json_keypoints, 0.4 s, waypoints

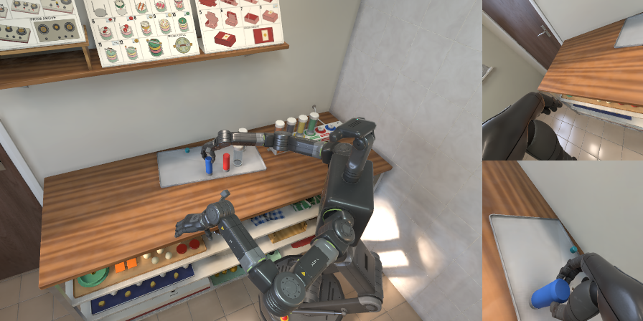R 702 -233 937, -1 0 -100, 93 -36 0, 33, tips 15 21 124, 24 70 125, 6 69 125, -10 40 65, -21 39 58. L 511 340 1109, 0 0 -100, -100 0 0, 96, tips 15 12 123, 21 -106 124, 4 -106 125, -13 -107 122, -28 -104 102. Base. Camera 196 899 2064, 20 -71 -68, -95 -31 4
{"right": {"points": [702.6, -232.9, 1056.8, 677.4, -223.3, 936.9, 726.5, -242.3, 936.7], "thumb": [14.8, 21.4, 124.2], "index": [23.7, 69.6, 124.9], "middle": [6.4, 68.5, 124.9], "ring": [-10.0, 40.4, 64.7], "little": [-21.3, 39.3, 58.5]}, "left": {"points": [511.3, 340.3, 1228.8, 453.0, 340.2, 1109.0, 569.0, 340.2, 1108.7], "thumb": [15.1, 12.0, 123.1], "index": [21.1, -105.7, 124.2], "middle": [4.0, -106.2, 125.3], "ring": [-12.5, -106.9, 121.5], "little": [-28.1, -104.4, 102.2]}, "base": [0.0, 0.0, 0.000]}

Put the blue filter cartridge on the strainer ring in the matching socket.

{"right": {"points": [701.8, -232.9, 1083.9, 684.0, -226.2, 963.9, 718.4, -239.6, 963.8], "thumb": [15.8, 37.4, 120.7], "index": [23.0, 62.0, 123.3], "middle": [6.4, 62.9, 122.7], "ring": [-10.0, 40.4, 60.6], "little": [-20.2, 39.7, 55.2]}, "left": {"points": [511.2, 340.4, 1229.0, 452.8, 340.2, 1109.1, 568.8, 340.3, 1108.8]}}
